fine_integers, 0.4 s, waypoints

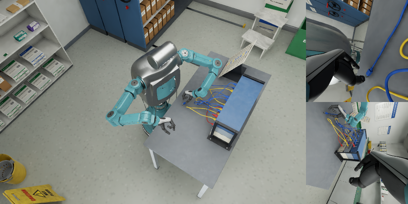R 515 -270 1190, 65 0 -76, 1 100 1, 14, tips 15 26 124, 15 68 126, 6 44 74. L 257 113 855, -2 -49 -87, 100 -4 0, 15, tips 15 -26 124, 15 -67 125, 6 -44 75. Base. Camera 969 -637 2526, -45 26 -85, 62 78 -9
51481,-27010,118971,130,24313,77,1426,1534,2639,12433,1543,6761,12573,646,4368,7419,25650,11292,85532,19753,19073,-5151,1495,1515,-2581,12442,1508,-6737,12520,587,-4416,7468,0,0,0

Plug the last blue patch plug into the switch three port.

51475,-27007,118974,129,24313,76,1421,1563,2664,12429,1549,6739,12534,643,4376,7437,25571,10949,81396,19645,18933,-5217,1517,1532,-2591,12443,1477,-6762,12521,579,-4402,7444,14,3,-5
